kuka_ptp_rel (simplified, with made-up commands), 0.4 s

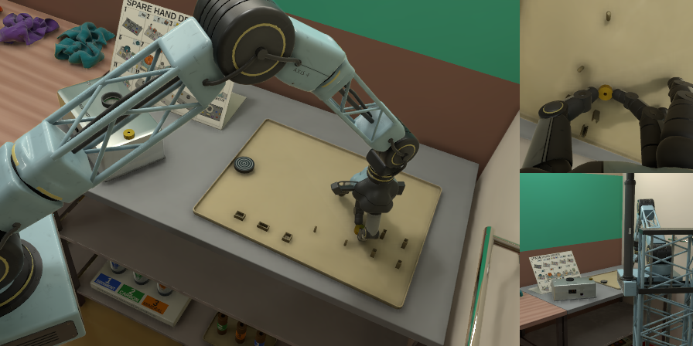R joints 0 53 -3 83 3 44 -71, 834 -32 877, 0 -1 -100, 40 92 -1, 23, tips 0 -26 176, 30 108 169, 0 20 177, -30 109 169. Torso joints 551. Base. Camera 196 -561 1823, 37 59 -72, 89 -44 9

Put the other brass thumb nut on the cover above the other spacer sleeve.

PTP_REL {A1 0.04, A2 -2.63, A3 0.07, A4 0.32, A5 -0.29, A6 2.29, A7 0.19}
GRIP(7.9)
SET_index({index_x 0.0, index_y -8.2, index_z 4.3})
SET_ring({ring_x 0.0, ring_y -6.9, ring_z 4.3})
